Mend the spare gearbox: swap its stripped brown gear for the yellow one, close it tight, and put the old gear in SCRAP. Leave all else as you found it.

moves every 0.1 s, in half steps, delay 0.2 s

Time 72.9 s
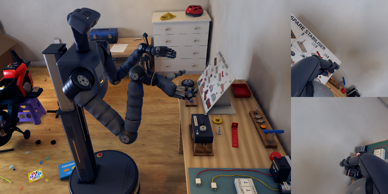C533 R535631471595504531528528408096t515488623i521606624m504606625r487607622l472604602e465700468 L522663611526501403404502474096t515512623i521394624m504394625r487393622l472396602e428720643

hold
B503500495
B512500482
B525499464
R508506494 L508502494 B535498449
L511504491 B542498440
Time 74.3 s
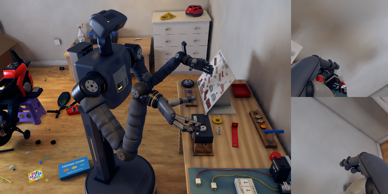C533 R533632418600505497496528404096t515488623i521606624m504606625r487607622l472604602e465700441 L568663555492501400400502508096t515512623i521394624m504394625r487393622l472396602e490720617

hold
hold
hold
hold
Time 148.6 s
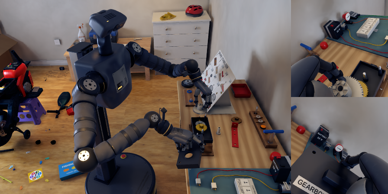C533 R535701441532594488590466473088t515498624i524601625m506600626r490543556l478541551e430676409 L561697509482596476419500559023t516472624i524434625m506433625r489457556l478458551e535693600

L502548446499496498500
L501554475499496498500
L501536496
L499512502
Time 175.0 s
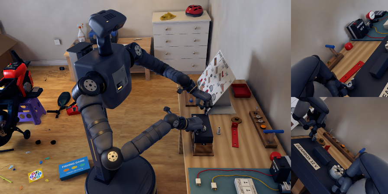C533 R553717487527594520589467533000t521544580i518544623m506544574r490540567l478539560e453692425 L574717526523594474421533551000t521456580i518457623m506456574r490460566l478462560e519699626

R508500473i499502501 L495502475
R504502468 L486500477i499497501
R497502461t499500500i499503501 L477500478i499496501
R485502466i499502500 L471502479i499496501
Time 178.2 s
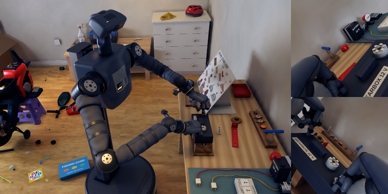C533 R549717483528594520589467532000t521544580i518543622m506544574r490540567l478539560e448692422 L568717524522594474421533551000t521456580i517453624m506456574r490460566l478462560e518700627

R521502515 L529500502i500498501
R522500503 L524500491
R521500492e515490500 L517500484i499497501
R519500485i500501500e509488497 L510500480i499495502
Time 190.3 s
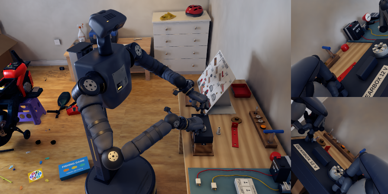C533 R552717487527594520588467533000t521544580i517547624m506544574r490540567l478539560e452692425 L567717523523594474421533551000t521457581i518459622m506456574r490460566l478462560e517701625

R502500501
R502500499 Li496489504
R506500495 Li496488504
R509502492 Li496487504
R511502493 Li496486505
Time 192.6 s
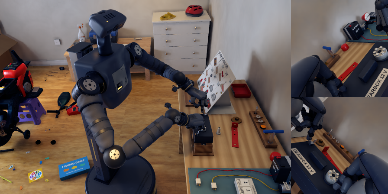C533 R552710487522596516590474534000t521544580i517550625m506544574r490540567l478539560e457688424 L565710524518596479419526553000t521456580i516442627m506456574r490460566l478462560e523697622

R503484490478500531500i500499500 L531488487528500523500i502510497
R500490487482500524500 L531498489521500519500i501508498
R500496492490500512500 L517498493512500510500i501504499
Li501504499
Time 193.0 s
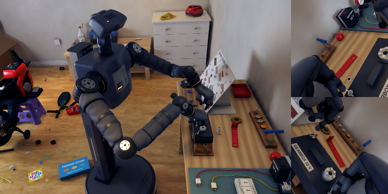C533 R552706485502600501593498536000t521544580i517548624m506544574r490540567l478539560e468679426 L571707523501600498417502555000t521456580i517450625m506456574r490460566l478462560e534692609

Li500501500
hold
hold
hold
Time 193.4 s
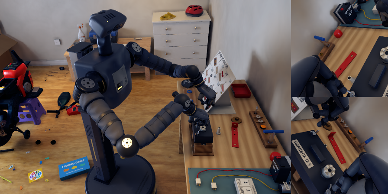C533 R552706485500600500593500536000t521544580i517547624m506544574r490540567l478539560e469678427 L571706522500600500417500555000t521456580i517452625m506456574r490460566l478462560e534691608

R501500498
R501500496
R501502496
hold
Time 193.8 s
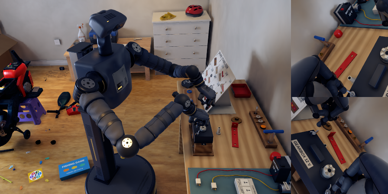C533 R552706484500600500593500536000t521544580i517547624m506544574r490540567l478539560e469678427 L571706522500600500417500555000t521456580i517452624m506456574r490460566l478462560e534691608

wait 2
Lt500500501i500498501m500500501
Lt500501513i499486503m500500508
Lt497514535i500466504m499494527
Lt495541542i501452501m499469546l500499500
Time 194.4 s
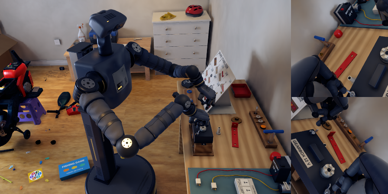C533 R552707484500600500593500536000t521544580i517547624m506544574r490540567l478539560e469678427 L571706522500600500417500555000t521456581i517451625m506456575r490460566l478462560e534691608

Lt495553529i506458498m500446541l501499500
Lt497540510i506473495m501447523
Lt499521498i505489497m502466504
Lt500508498m501485499
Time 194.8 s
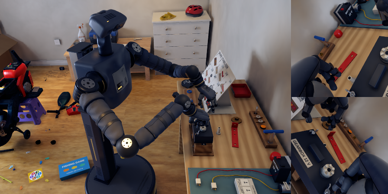C533 R552707484500600500593500536000t521544580i517547624m506544574r490540567l478539560e469678427 L571707522500600500417500555075t516499626i520401626m505418625r490460566l479461560e534691608

hold
hold
hold
R486494477499510496500 L530506505t500494501i501506500m500508500
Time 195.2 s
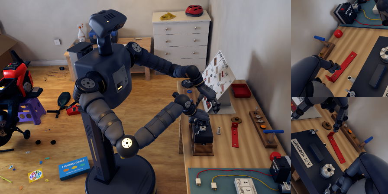C533 R552707484500600500593500536000t521544580i517547624m506544574r490540567l478539560e469678427 L571707522500600500417500555096t515512623i523397625m506394625r490460566l479461560e534691608

R474490454501520490500 L562514509t500488501i501511500m500513500
R470490449502528486500 L582524513498494499500t500486501i500511500m500513500
R473492452501530484500 L584532513496486499500t500487500i500510499m500513500
R476492457501530484500e451506475 L571532513494476500500t499487500i500512500m500512500
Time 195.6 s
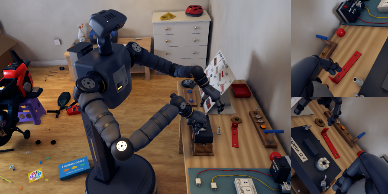C533 R548705476507600500597493524000t521544580i517547624m506544574r490540567l478539560e461679422 L582710524500600500416500554080t516501624i524407625m506405625r490460566l479461560e535690608

R476492461501530484500e454506480 L557528513490468499500t499487500i500512500m500512500
R476492461501532484500e457510485 L543526511490464497500t500487500i500513500m500512500
R475494459501532484500 L536524511492464498500t500499500i500501500m500501500
R474494456501530484500 L532522512492464498500t501496500i500502500m500502500r500500498l500500499
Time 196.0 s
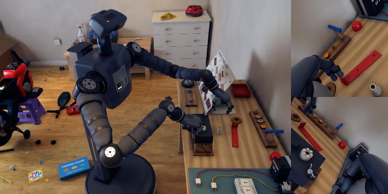C533 R544703467519598498598481501000t521544580i517547624m506544574r490540567l478539560e451681417 L595716526501600494406503535050t515486624i524421625m506420625r490460566l479461560e534693605

R474492454501530484500 L530520511490464499500t500499500i500503500m500503500r500500499l501500500
R475490453500528485500 L529520513490462499500t500496500l501500500
R474492454500524487500 L529520513492462500500t500496500i500504500m500505500r500500501l500500501
R482496471500514494500 L528520513492464500500t500496500i500501500m500501500r501500500l499500500
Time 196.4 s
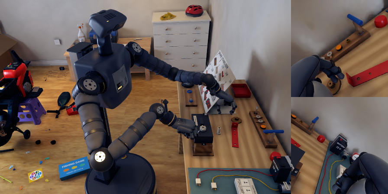C533 R538701457530595493593469479000t521544580i517547624m506544574r490540567l478539560e441684415 L602721529504599488400505507044t515483624i524425625m506424625r490460565l479461559e533696602

L528518513492464498500t500498500i500501500m500501500r500500501l500500501
L529518515492464498500t500498500i500502500m500501500r500500499l501500500e501504482
R501500502498500499500 L530516518492464500500t500493499i500504499m500504499r500500498l501500498
L530514518492464500500t500499500i500499500m500501500r499500500l500500499
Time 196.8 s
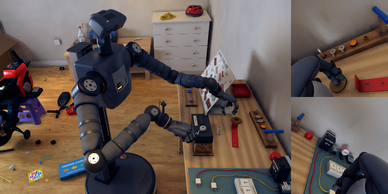C533 R536701453533594491590466473000t521544580i517547624m506544574r490540567l478539560e437684414 L609725532508598483402505480038t515480624i524427625m506426625r490460566l479461560e532698598

R500500500500500500500 L530514518490464499500t500501500i500498500r500500501
L533514521490464499500m500498501l500500501
L536514526492464500500t500502500
L540512527492464500500
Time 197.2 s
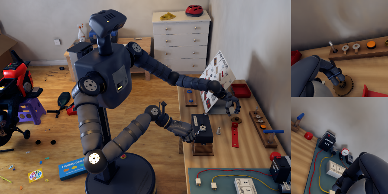C533 R536701453533594491590466473000t521544580i517547624m506544574r490540567l478539560e438684414 L616728536514597479411502454037t515479624i524427625m506427625r490460566l479461559e532698593

L541510529494468498500
L530514520496480499500
L514520510498490499500
L503514503
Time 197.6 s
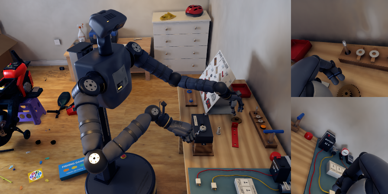C533 R536701453533594491590466473000t521544580i517547624m506544574r490540567l478539560e438684414 L624731541519596478424500435038t515479624i524426625m506427625r490460566l479461559e534696587

hold
L500500500
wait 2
L500512500
L499524502
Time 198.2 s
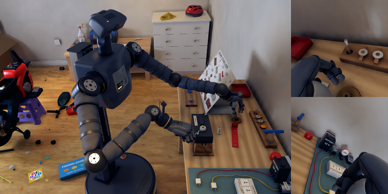C533 R536701453533594491590466473000t521544580i517547624m506544574r490540567l478539560e438684414 L625733541519596478425500434038t515480624i524426625m506427625r490460566l479461559e534697587

L499532502
L500532500
L500530500
L499524502
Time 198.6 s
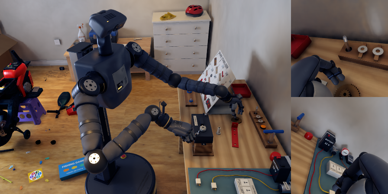C533 R536701453533594491590466473000t521544580i517547624m506544574r490540567l478539560e438684414 L625738542519596478425500434038t515480624i524426625m506427625r490460566l479461559e533698586

hold
L498504499
hold
hold
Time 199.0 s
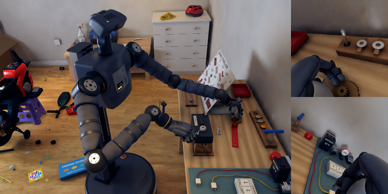C533 R536701453533594491590466473000t521544580i517547624m506544574r490540567l478539560e438684414 L625742542519596478425500434038t515480624i524426625m506427625r490460566l479461559e532699586

Lt500495500i500504500m500505500
hold
Li500504500m500505500
Lt500496500i500504500m500505500
Li500504500m500505500
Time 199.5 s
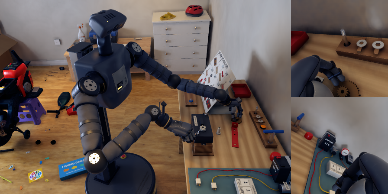C533 R536701453533594491590466473000t521544580i517547624m506544574r490540567l478539560e438684414 L625742542519596478425500434030t515475624i524430625m506431625r490460566l479461559e532699586

Lt500496500i500504500
Lt500502500i500504500m500504500
Li500504500m500504500
Li500504500m500504500
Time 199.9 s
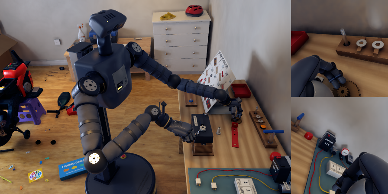C533 R536701453533594491590466473000t521544580i517547624m506544574r490540567l478539560e438684414 L625742542519596478425500434022t515473624i524434625m506436625r490460566l479461559e532699586

Lt500501500i500504500m500504500
Li500504500m500504500
Li500504500m500504500
Li500505500m500504500
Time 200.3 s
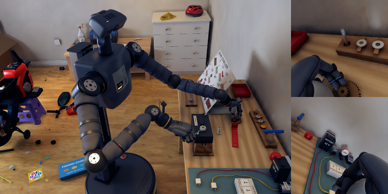C533 R536701453533594491590466473000t521544580i517547624m506544574r490540567l478539560e438684414 L625742542519596478425500434020t515475624i524439625m506441625r490460566l479461559e532699586

Li500505500m500504500
Li500505500m500504500
Li500505500m500504501
Lt500494499i499501499m500499500
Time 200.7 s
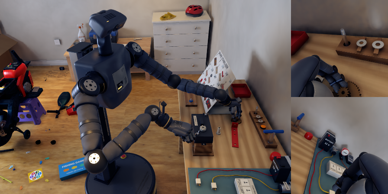C533 R536701453533594491590466473000t521544580i517547624m506544574r490540567l478539560e438684414 L625742542519596478425500434016t515476624i524445625m506446625r490460566l479461559e532699586

Lt501487498i499502499m500501499r500500498l500500498
Lt501482496i498504498m500503497r500500497
Li499506497m500505497l501500497
L500494500t501484496i498509497m499508497r500500497
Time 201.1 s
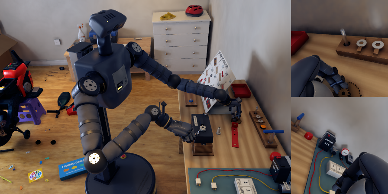C533 R536701453533594491590466473000t521544580i517547624m506544574r490540567l478539560e438684414 L625742542519596478425500434013t515474624i524445626m506446625r490460565l479461558e532699586

L500482500m499509496r500500497l501499497
L502472499t501489498i498507498m499507497r500500497
L504468495r500500497l500500498e510486503
L506454487r500500497l500500498
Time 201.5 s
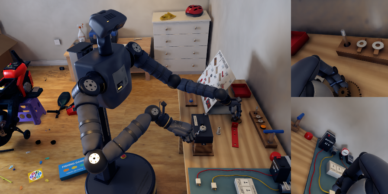C533 R536701453533594491590466473000t521544580i517547624m506544574r490540567l478539560e438684414 L625740542519596478425500434012t515473624i524446626m506446625r490460561l479460555e533698586

L510430480l500500498
L512410474
L513400472r500499498l500499498
L511394476
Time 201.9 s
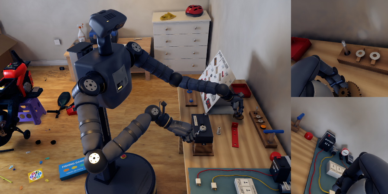C533 R536701453533594491590466473000t521544580i517547624m506544574r490540567l478539560e438684414 L626728538519596478425500434013t515474625i523446626m506446625r490460558l479460553e537693583

L510392482
L507392485r499499499l500499499e526446483
L504392489e526444485
L501390496e523444486
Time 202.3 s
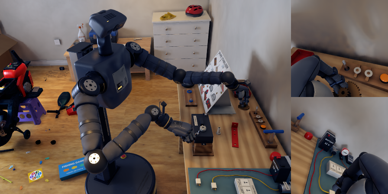C533 R536701453533594491590466473000t521544580i517547624m506544574r490540567l478539560e438684414 L629705534519596478425500434013t515474625i523446626m506446625r491459557l478459551e542682578

L499390502r500498499e521442487
L495392511
L489396522
L484410533
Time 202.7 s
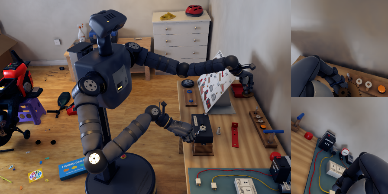C533 R536701453533594491590466473000t521544580i517547624m506544574r490540567l478539560e438684414 L629681533519596478425500434013t515474625i523446626m506446625r490457556l478458550e547670576

L481430542
L482458538
L492482520
hold
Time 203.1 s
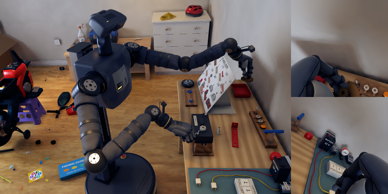C533 R536701453533594491590466473000t521544580i517547624m506544574r490540567l478539560e438684414 L625663540519596478425500434013t515474625i523446626m506446625r490457555l478458550e549665580

hold
hold
L498500499
hold
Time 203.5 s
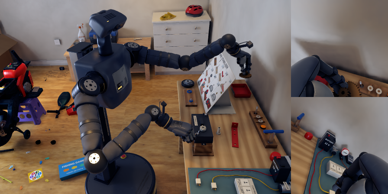C533 R536701453533594491590466473000t521544580i517547624m506544574r490540567l478539560e438684414 L625662542519596478425500434013t515474625i523446626m506446625r490457555l478458550e549664580

B500500496
B500500490
B500500482
B500500474
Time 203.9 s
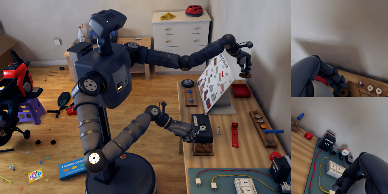C533 R536701453533594490590466473000t521544580i517547624m506544574r490540567l478539560e436684414 L625662541519596477424500435013t515474625i523446626m506446625r490457555l478458550e549665579

L499498498 B500500467
R499498498 B500500460
L499500498 B500500454
R498500499 L499500498 B500500448
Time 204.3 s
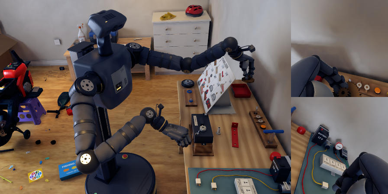C533 R528701444532594488587466465000t521544580i517547624m506544574r490540567l478539560e424684414 L624662524517596476419500441013t515474625i523446626m506446625r490457555l478458550e552664567

B500500442
R496500499 L499498498 B500500437
B500500432
B500500428
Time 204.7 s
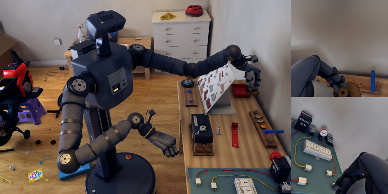C533 R510701429529594483580466451000t521544580i517547624m506544574r490540567l478539560e401684416 L618663492513596474411500455013t515474625i523446626m506446625r490457555l478458550e554664545

B501500425
B501500422
B500500419
L498498499 B500500417
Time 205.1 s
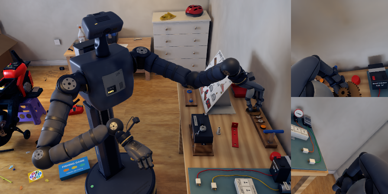C533 R482701414525594477568466435000t521544580i517547624m506544574r490540567l478539560e373684426 L602662451507596471403500476013t515474625i523446626m506446625r490457555l478458550e551664517

B500500417
B500500416
B500500416
B500500417
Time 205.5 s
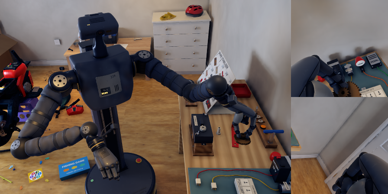C533 R448701404518594471549466420000t521544580i517547624m506544574r490540567l478539560e345684444 L573662411499596471400500501013t515474625i523446626m506446625r490457555l478458550e540664487

B500500419
B501500422
B501500425
L502500501 B500500428
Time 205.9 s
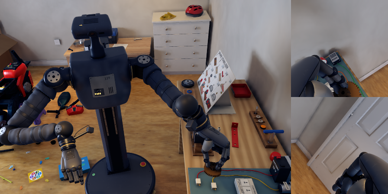C533 R413701404511594468528466410000t521544580i517547624m506544574r490540567l478539560e323684467 L536662379492596472403500526013t515474625i523446626m506446625r490457555l478458550e523664461

Lt500488497i499506498 B500500432
B500500437
B500500443
L502500501 B500500448
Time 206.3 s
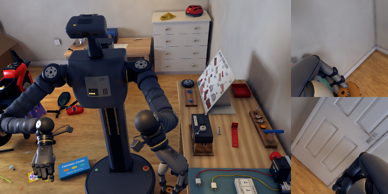C533 R384701410504594466508466406000t521544580i517547624m506544574r490540567l478539560e309684490 L498662360486596474411500546012t515474625i524446626m506446625r490457555l478458550e504664444

L504500501 B500500454
R502500499 B500500461
B500500468
B501500475
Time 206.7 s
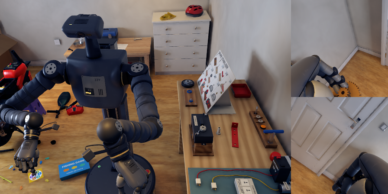C533 R364701419498594466494466406000t521544580i517547624m506544574r490540567l478539560e303684508 L470662352483596476419500559012t514473625i524446626m506446625r490457555l478458550e489664434

L504500501 B501500482
R504500499 B500500490
L504500501
R502498501 B496500500
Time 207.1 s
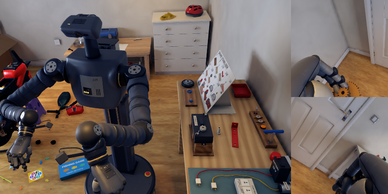C533 R356701423496594466487466407000t521544580i517547624m506544574r490540567l478539560e301684515 L457662349481596478423500564012t514473625i524446626m506446625r490457555l478458550e483665431

B489500500
B482500500
B476500501
B470500502
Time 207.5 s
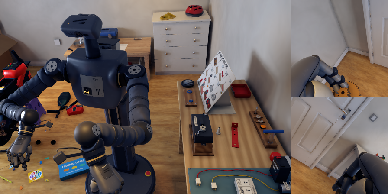C533 R356701426496594466487466407000t521544580i517547624m506544574r490540567l478539560e303684519 L457663352481596478424500564012t514473625i524446626m506446625r490457555l478458550e484665434

B463500502
B458500501
B453500501
B448500500
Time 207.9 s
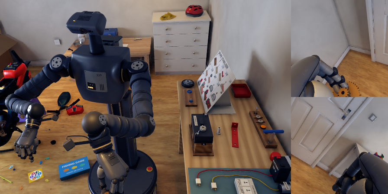C533 R360701439496594466487466407000t521544580i517547624m506544574r490540567l478539560e307684534 L461663365481596478423500564012t514473625i524446626m506446625r490457555l478458550e488665449

B443500500
B439500500
B436500500
B433500500
